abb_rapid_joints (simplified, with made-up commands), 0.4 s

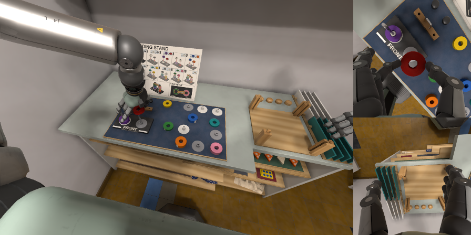R joints -20 129 12 96 -73 35 23, 472 -504 240, 0 0 -100, 0 100 0, 126, tips 0 -75 145, 23 74 147, 0 74 147, -23 74 147. L joints 130 37 -130 121 -73 2 -58, 510 274 153, 24 24 -94, 72 -70 0, 49, tips 0 36 145, 23 -80 144, 0 -30 146, -23 -84 143. Torso joints 674. Base. Head 12 50. Camera 129 15 596, 63 13 -77, 20 -98 0
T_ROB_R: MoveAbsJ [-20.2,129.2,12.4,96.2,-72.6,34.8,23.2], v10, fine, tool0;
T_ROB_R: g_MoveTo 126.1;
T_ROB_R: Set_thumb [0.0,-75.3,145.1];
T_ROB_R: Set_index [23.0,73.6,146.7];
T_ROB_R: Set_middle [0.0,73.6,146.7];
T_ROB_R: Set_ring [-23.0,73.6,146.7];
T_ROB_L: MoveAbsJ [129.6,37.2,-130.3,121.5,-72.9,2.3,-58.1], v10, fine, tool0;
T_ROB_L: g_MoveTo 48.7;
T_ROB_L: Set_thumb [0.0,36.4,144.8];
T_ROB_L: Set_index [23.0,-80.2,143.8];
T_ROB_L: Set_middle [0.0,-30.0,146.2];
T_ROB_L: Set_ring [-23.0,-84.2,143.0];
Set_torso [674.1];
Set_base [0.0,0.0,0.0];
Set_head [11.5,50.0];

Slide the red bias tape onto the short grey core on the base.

T_ROB_R: MoveAbsJ [-20.2,129.2,12.4,96.3,-72.6,34.8,23.2], v10, fine, tool0;
T_ROB_L: MoveAbsJ [129.8,38.2,-130.9,120.6,-73.0,1.9,-59.9], v30, fine, tool0;
T_ROB_L: g_MoveTo 34.2;
T_ROB_L: Set_thumb [0.0,24.6,142.8];
T_ROB_L: Set_index [23.0,-78.5,145.0];
T_ROB_L: Set_middle [0.0,-13.3,142.3];
T_ROB_L: Set_ring [-23.0,-88.6,140.2];
Set_base [0.0,-0.1,0.0];
Set_head [11.4,50.0];
